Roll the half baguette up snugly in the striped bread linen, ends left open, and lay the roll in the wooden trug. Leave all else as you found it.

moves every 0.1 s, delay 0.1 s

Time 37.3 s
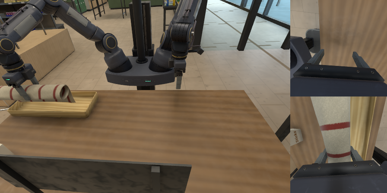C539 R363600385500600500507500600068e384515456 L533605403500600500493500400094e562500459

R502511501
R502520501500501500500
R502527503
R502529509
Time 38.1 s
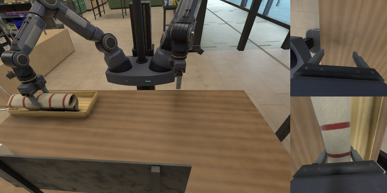C539 R365619393500600500508500600068e381518456 L533605403500600500493500400094e562500459

R502520526
R502521526
R502520523
R502518518
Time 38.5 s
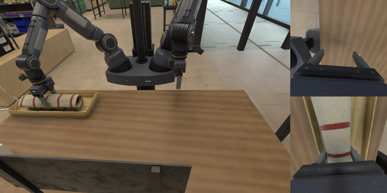C539 R365628403500600500508500600068e380517459 L533605403500600500493500400094e562500459

R501516514
R501511508
R501506504
hold
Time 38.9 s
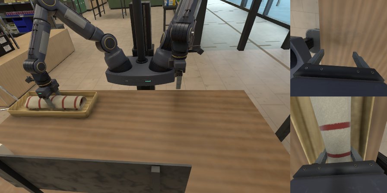C539 R366634406500600500508500600068e379518459 L533605403500600500493500400094e562500459

R500500501
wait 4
R501499501500500500519
hold
hold
hold
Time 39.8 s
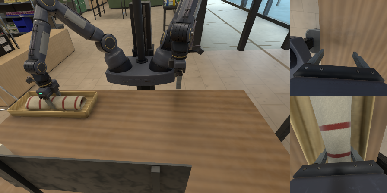C539 R366634406500600500508500600072e379519459 L533605403500600500493500400094e562500459

hold
hold
R500496501
R500492501
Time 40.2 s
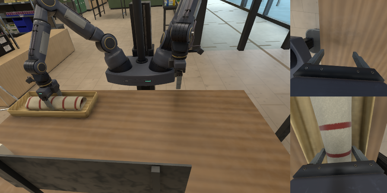C539 R366634406500600500508500600087e379518459 L533606403500600500493500400094e562500459

R500484501
R501475501
R501466501
R501459501
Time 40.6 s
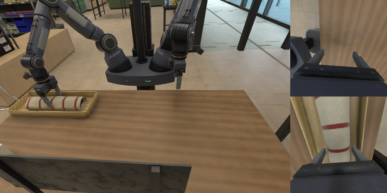C539 R366624406500600500508500600087e383514463 L533606403500600500493500400094e562500459

R500456501500500500514
R500456501
R501462501
R501474501
